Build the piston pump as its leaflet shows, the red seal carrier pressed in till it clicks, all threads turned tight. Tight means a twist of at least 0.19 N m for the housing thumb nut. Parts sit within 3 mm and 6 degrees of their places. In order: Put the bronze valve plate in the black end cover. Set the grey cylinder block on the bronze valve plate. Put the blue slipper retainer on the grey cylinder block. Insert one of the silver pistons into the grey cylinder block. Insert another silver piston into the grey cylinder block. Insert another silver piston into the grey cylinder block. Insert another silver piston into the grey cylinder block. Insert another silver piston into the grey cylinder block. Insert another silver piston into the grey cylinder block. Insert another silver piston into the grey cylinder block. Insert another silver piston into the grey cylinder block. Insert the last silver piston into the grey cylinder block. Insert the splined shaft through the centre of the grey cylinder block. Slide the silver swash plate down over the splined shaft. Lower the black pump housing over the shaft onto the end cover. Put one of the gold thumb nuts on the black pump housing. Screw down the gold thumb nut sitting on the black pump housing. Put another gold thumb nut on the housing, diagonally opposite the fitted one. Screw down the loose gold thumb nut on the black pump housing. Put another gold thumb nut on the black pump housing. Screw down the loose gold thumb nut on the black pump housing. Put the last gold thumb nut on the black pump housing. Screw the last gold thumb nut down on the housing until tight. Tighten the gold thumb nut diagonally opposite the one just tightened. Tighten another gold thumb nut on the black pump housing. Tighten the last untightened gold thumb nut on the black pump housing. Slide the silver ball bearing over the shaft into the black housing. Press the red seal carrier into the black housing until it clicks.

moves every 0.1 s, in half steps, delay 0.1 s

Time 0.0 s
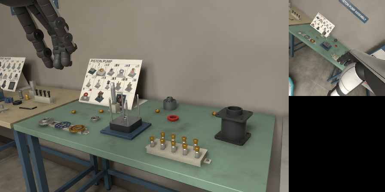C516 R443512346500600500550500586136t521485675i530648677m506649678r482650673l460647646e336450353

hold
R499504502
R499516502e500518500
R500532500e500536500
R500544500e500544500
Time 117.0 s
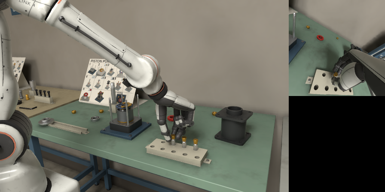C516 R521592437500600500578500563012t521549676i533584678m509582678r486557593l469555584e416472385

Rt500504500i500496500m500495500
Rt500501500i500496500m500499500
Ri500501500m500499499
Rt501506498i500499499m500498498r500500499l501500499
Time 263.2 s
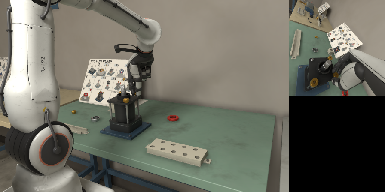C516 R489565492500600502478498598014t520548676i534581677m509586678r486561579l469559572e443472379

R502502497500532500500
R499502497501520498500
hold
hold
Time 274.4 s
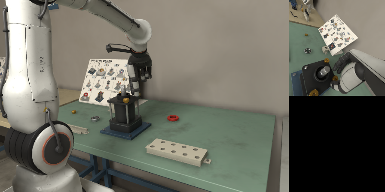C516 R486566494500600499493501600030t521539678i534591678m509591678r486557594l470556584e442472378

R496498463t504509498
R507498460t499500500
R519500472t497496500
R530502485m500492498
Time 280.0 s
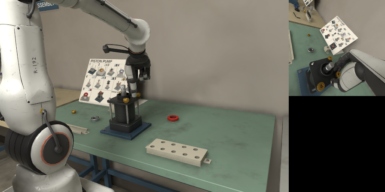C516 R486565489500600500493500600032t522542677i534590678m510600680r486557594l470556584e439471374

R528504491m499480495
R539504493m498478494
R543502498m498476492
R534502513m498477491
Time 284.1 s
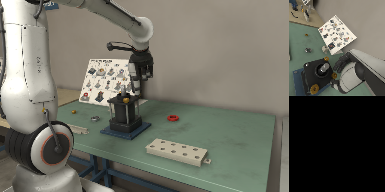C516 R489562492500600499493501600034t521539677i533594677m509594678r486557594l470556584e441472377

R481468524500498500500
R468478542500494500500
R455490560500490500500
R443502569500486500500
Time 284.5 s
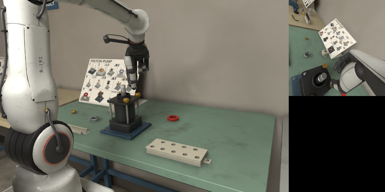C516 R483557501500600499489501599034t521539677i533594677m509594678r486557594l470556584e443472381

R433510574502482501500
R429514574502480501500
R426518570502478501500
R425520565503478502500
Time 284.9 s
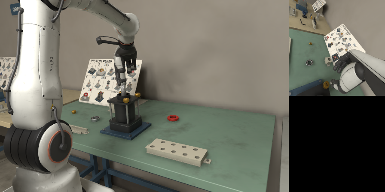C516 R468560517501600497475503597034t521539677i533594677m509594678r486557594l470556584e445475393

R420520562503478502500
R417518558503478502500
R417518553503478502500
R415520550503478502500
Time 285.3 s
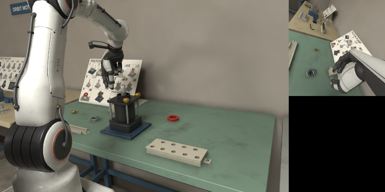C516 R450565531501600498459502591034t521539677i533594677m509594678r486557594l470556584e445479406

R410522547503478502500
R407524543503478502500
R410524538503478502500
R411526533503478502500
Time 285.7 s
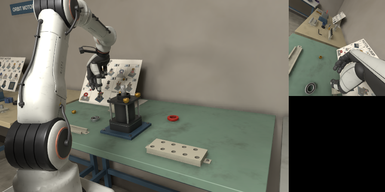C516 R430570541501600498444502583034t521539677i533594677m509594678r486557594l470556584e441485417

R409530528502480504500
R409536525501480503500
R411542522502480501500
R414548516503480502500
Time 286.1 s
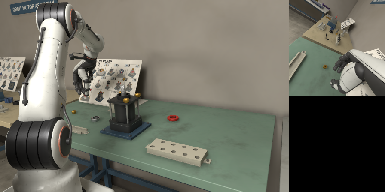C516 R410578548502600498431503573034t521539677i533594677m509594678r486557594l470556584e436492427

R424556511502484504500
R443560506502490504500
R461558503
R481550500502498501500
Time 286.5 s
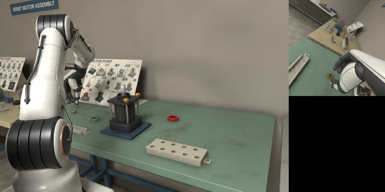C516 R396592550501600498425502566034t521539677i533594677m509594678r486557594l470556584e431498434

R494532499
R501514498
hold
R502498497
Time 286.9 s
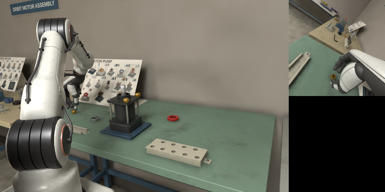C516 R395596550501600498425501566034t521539677i533594677m509594678r486557594l470556584e431500435

hold
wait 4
R502496497
hold
hold
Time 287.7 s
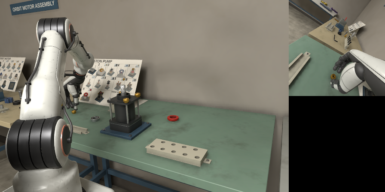C516 R395596550500600499425501566034t521539677i533594677m509594678r486557594l470556584e431499435

hold
R503512499
R504526500
R503528499
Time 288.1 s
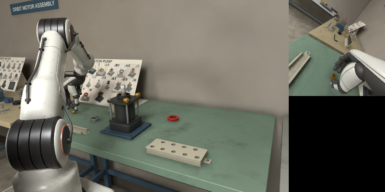C516 R396599550500600498425501566034t521539677i533594677m509594678r486557594l470556584e431501436

R503520499502500501500
R503516499
R503514499
hold
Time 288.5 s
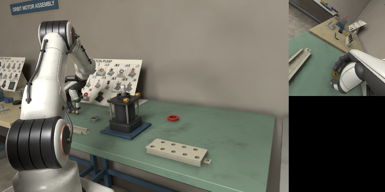C516 R396603551500600499425501566034t522538677i533594677m509594678r486557594l470556584e431502437

hold
R499506497
hold
Rt499503500i500499500m500498500
Rt499505500i500497500m500496500
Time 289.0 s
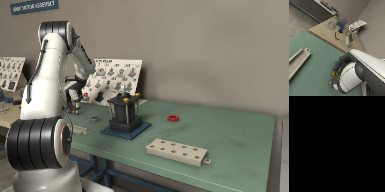C516 R396603551501600499425501566034t522539677i533594677m509594678r486557594l470556584e431502437

hold
Rt500506500i500497501m500496501
Ri500497501m500496501
Rt500507499i500496500m500495500
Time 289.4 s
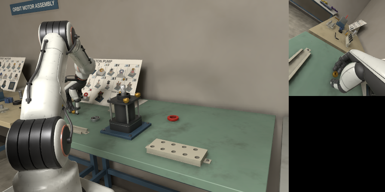C516 R396603551501600499425501566027t522541677i533590678m509589678r486557594l470556584e431502437

R499508497t500507500i500494500m500494500
Ri500494500m500494500
Rt499506500i500495500m500494500
Rt499503499i500498500m500498500
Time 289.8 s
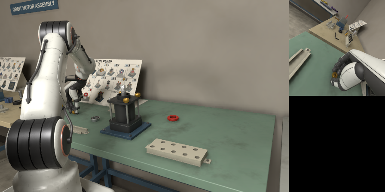C516 R396603551501600499425501566018t522544678i533584679m509582679r486557594l470556584e431502437

Rt500511497i500496499m500497498r500500498l500500499
Rt501519494i499493497m500494496r500500496l500500496
R499506497t502525492i498490496m500491495r500500496l501500496
R500496496r500500496l501501496
R501480494r500500496l501501496
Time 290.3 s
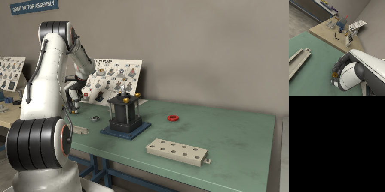C516 R396603551501600499425501566015t522546677i534584678m509582678r486557590l470556580e431502437

R508462491r500500496
R516450481r500501496l500501497
R531446467t501521494r499501496l500501497
R544440454500498500500
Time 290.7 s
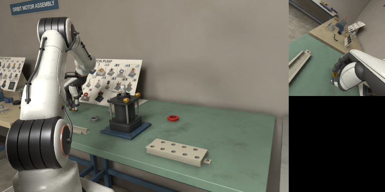C516 R399595548500600499425500566015t522547677i533584678m509582678r486557585l470557576e433496431

R558438441r499501496l500501497
R563442433498496499500
R568448429
R570452428497496501500i498489496r500502498l500501499
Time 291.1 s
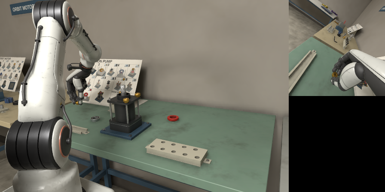C516 R411583535500600501424500564015t522547677i533584678m509582678r486558581l469559573e438485417

R570456425
R570458425496496500500
R574458423497496498500
R573462424497496498500
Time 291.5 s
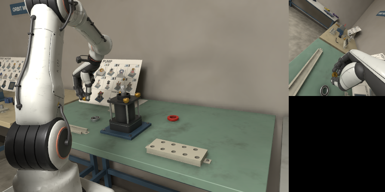C516 R426574519499600501422499563015t522547677i533584678m509582678r486560580l469560572e442478402

R571462426
R574462423496496500500
R574460423496496500500
R571464426495496497500
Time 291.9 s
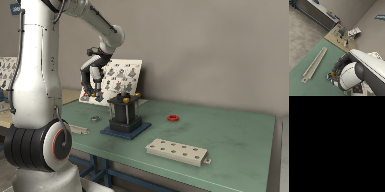C516 R442566503499600501421499561015t522547677i533584678m509582678r486560580l469560572e443474389

R566468432
R559474440496498500500
R548482450
R537492461496498500500
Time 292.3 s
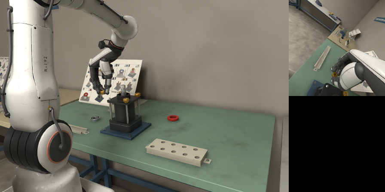C516 R455559489500600501420499560015t522547677i533584678m509582678r486560580l469560572e442472381

R525506473
R516514484
R508512491
R502504497
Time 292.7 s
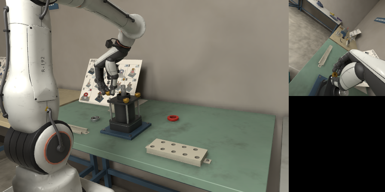C516 R460561484500600500419500559015t522547677i533584678m509582678r486560580l469560572e442472381

hold
hold
hold
R501500503499500497500
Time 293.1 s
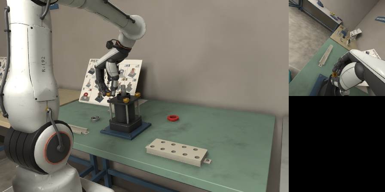C516 R460561484500600499419500559015t522547677i533584678m509582678r486560580l469560572e442472381

R500504507498500496500
R500506504
R501506498
R500506496
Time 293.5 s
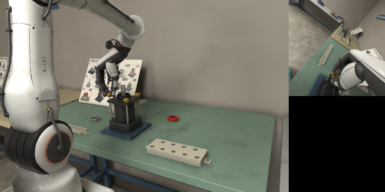C516 R460562485502600498419503559015t522547677i533584678m509582678r486560580l469560572e443472382

R500504496
R500502500
R501502503
R500502500
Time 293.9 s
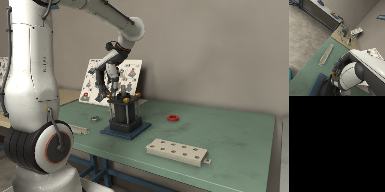C516 R460563485501600498419502559015t522547677i533584678m509582678r486560580l469560572e443472383

R499502497
R500502496
R501504498
R501504498
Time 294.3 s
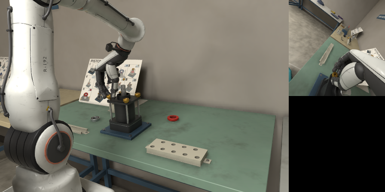C516 R460564485502600498419502559015t522547677i534584678m509582678r486560580l469560572e443472383

R501502498500502500500
R502500497500514500500
R502500497500528500500
R502500497500534500500
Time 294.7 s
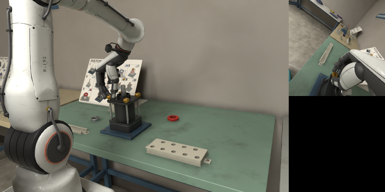C516 R460565485501600498424502565015t522547677i534584678m509582678r486560580l469560572e442472380

R502500497501534498500t503521493r500502499
R502500497501534498500
R502500497501534498500
R502500497503534499500
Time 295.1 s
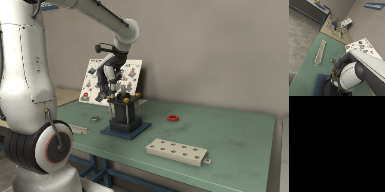C516 R460565485500600497443503582015t523547677i534584678m509582678r486561579l469560572e438471373

R502500497503532499500
R501500498501520498500
R501500498
hold
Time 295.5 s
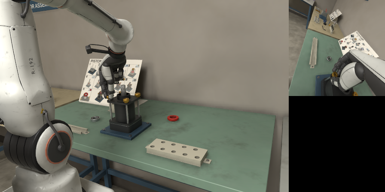C516 R460565485500600498460502591015t523547677i534584678m509582677r486562579l469560572e436471369

R501500498500500500500
Rt501515495i499491497m499493497
Rt500505499i500497499m500498499
Rt500499500i500501500m500501500
Rt500499500i499502500
Rt500499500i499502500m500502500
Rt500498500i500502500m500502500
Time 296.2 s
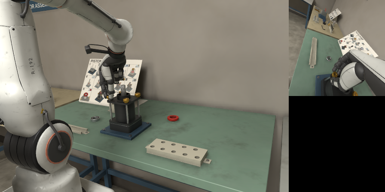C516 R460565485500600498460502591019t523545677i534587678m509584678r486562579l469560572e436471368

Rt500495500i500504500m500507500r500499502l500499502
Rt499496500i500505500m500507500
Rt499499500i500502500m500505500r500497508l501497507
Rm500501500r500498505l502496506
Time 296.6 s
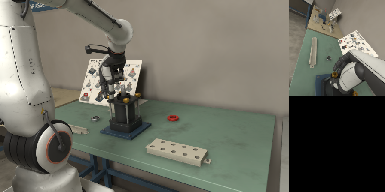C516 R460565485500600498460502591029t522541677i534592678m509591678r486560582l469558575e436471369

Rr500498509l501498507
R499496495r500499507l501499505
R499496495503500499500r500499506l500501504
R511496504l500500503
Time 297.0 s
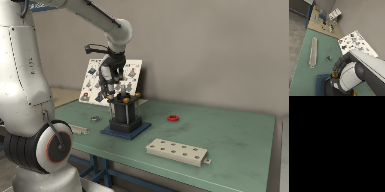C516 R460565484501600499460501591027t522542677i534591678m509591678r486557592l470555583e435471367

R523498516
R507500523t499500500r500500501
R482500519l501500500
R472498504
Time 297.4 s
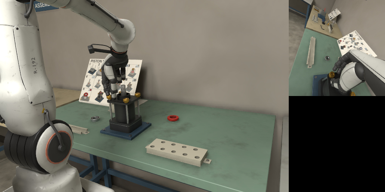C516 R461565488501600498460502591030t519539677i534591678m509591678r486557594l469555585e437471371

R473498491
R472500488t506507499
R472500488t508509498
R481500482t508511498
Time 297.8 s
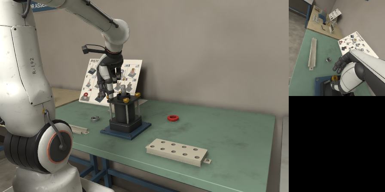C516 R456565486501600499460502591034t520536678i534591678m509591678r486557594l470556585e436471368

R494498471t505512498
R510498464t501504499
R521498464t498498500
R527498481t497496501
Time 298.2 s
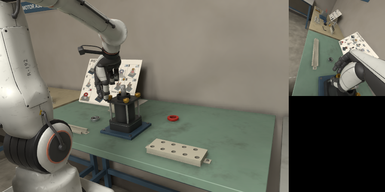C516 R456564480500600500460500591027t524546676i534591678m510598680r486557594l470556585e433472362

R534502497m499492498
R540504507m499487497
R536504514m499484496
R522502525m499484495
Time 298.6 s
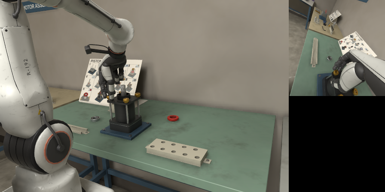C516 R462564482500600500459500591032t521542677i536598679m509593679r486557594l470556585e435471367

R507504532i497491498m499490496
R487504530i497491498m500501500
R474500524i499495499m501505502
R473498507i501500500m501506502
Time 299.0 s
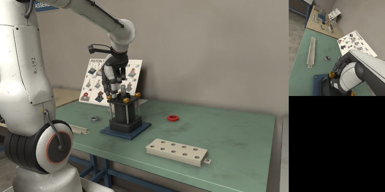C516 R461565488501600498460502591027t520539677i533588677m509587677r486557594l470556585e437471371

R475498492i501502500
R473500487t505507499
R474500489t507509498
R481498482t507511498
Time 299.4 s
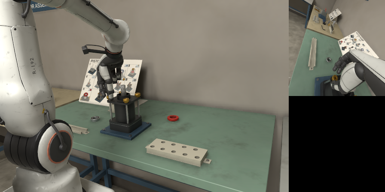C516 R456565486501600499460501591033t520536678i534590677m509591678r486557594l470556585e436471368

R493498473t505511498
R510498464t501505499
R521498464t499498500
R527498481t498496501i500500501
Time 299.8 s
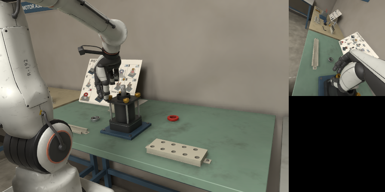C516 R456564480501600500460500591027t524546676i534590677m510598680r486557594l470556585e433472362

R534502497t498496501m499492498
R539504509m498487497
R536504514m498484496
R525504524i499496499m499484495
